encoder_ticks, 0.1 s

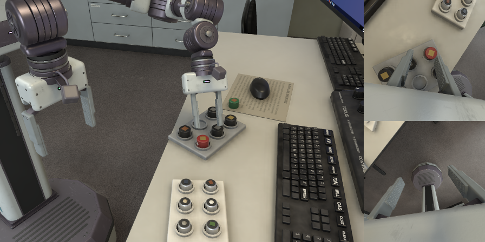R joints 118 16 -111 97 -74 24 169, 513 -87 178, 0 0 -100, 0 -100 0, 104. L joints 63 46 -52 85 -72 -13 74, 636 233 62, 41 -37 -83, -68 -74 0, 49. Torso joints 687. Camera 1004 -356 579, -50 64 -59, 79 61 0
3385,2233,783,3151,1207,2326,3973,104,2764,2567,1457,3021,1232,1895,2885,49,687

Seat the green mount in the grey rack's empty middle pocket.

3385,2233,783,3150,1207,2326,3972,104,2800,2630,1425,3007,1214,1936,2893,49,688
